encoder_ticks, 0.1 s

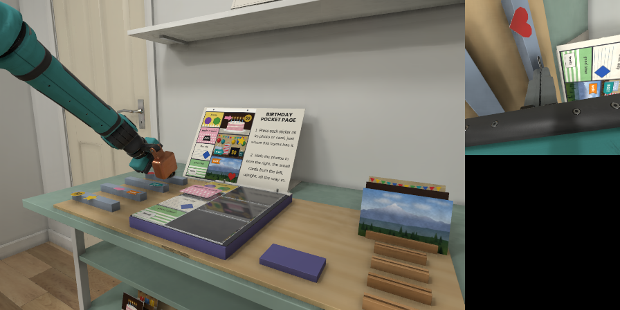R joints -5 7 113 -51 21 154, 836 12 54, 71 -21 -67, 64 -19 74, 0. Camera -8 -464 288, 95 26 -19, 26 -97 0
1986,2129,3336,1469,2285,3799,0

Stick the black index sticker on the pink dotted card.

2007,2098,3331,1591,2308,3660,0
